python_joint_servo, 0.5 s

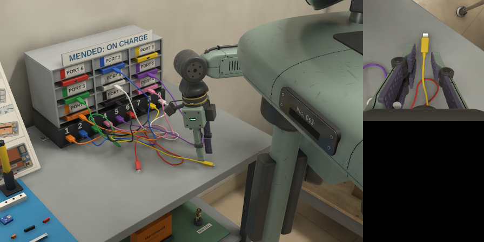R joints 46 98 -81 134 108 -99 -146, 517 94 43, -10 -14 -98, -82 58 0, 24. Torso joints 615. Base. Camera -392 490 737, 80 -29 -52, -33 -94 2
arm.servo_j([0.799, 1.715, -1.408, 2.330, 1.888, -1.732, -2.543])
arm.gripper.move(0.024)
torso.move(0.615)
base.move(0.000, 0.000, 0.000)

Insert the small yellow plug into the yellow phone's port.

arm.servo_j([0.808, 1.686, -1.463, 2.347, 1.837, -1.705, -2.492])
arm.gripper.move(0.021)
